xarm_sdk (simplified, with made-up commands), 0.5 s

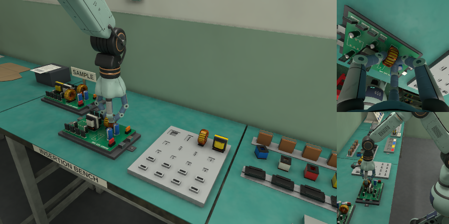R 465 90 50, 0 3 -100, 2 -100 -3, 14, tips 0 -22 146, 5 9 141, -7 9 141. Base. Camera -18 -348 432, 79 38 -48, 47 -88 6
arm.set_servo_cartesian([464.7, 89.9, 49.8, -178.1, 0.0, 1.2])
arm.set_gripper_position(82)
arm.move_thumb(0.0, -22.4, 145.5)
arm.move_index(5.1, 9.5, 140.8)
arm.move_middle(-6.6, 9.3, 140.7)
base.move(0.0, 0.0, 0.0)

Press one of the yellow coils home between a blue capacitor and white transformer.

arm.set_servo_cartesian([463.9, 89.6, 34.3, -178.2, 0.3, 1.2])
arm.set_gripper_position(69)
arm.move_thumb(0.0, 7.7, 127.8)
arm.move_index(-14.9, -8.5, 120.6)
arm.move_middle(13.6, -7.7, 121.6)
